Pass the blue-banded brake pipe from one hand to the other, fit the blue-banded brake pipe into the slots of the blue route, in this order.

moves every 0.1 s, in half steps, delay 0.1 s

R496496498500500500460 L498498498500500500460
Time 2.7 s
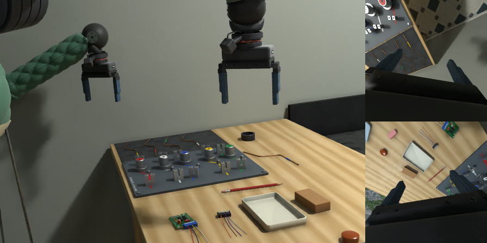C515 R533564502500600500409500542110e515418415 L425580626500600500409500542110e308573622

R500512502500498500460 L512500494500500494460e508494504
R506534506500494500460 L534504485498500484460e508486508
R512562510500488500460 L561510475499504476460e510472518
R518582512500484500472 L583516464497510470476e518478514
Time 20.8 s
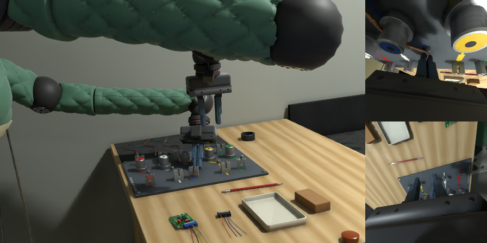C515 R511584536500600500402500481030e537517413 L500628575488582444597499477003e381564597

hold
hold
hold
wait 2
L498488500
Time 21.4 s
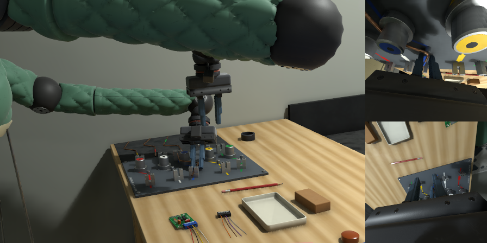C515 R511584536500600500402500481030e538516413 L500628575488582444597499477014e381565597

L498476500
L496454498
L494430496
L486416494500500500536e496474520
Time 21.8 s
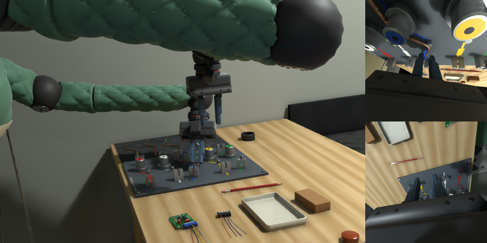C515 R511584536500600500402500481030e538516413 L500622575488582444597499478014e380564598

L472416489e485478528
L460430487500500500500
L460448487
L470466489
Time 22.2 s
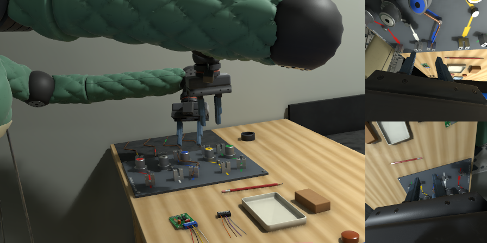C515 R511584536500600500402500481030e538516413 L494606572488582445598499478050e373561607

hold
hold
hold
hold
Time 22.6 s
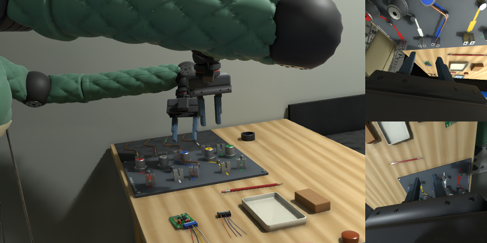C515 R511584536500600500402500481030e538516413 L492605572488582444597499478050e372561607

hold
hold
hold
hold
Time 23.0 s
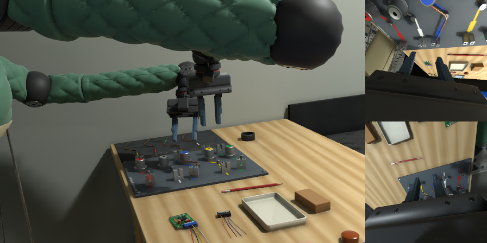C515 R511584536500600500402500481030e538516413 L492605572488582444597499478050e372561607

hold
hold
hold
hold
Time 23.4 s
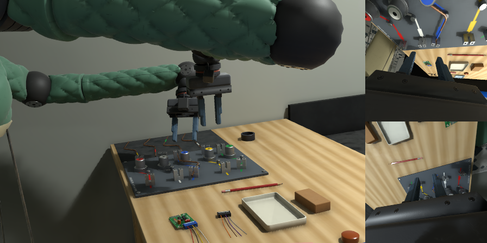C515 R511584536500600500402500481030e538516413 L492605572488582444597499478050e372561607

hold
L496496500
done
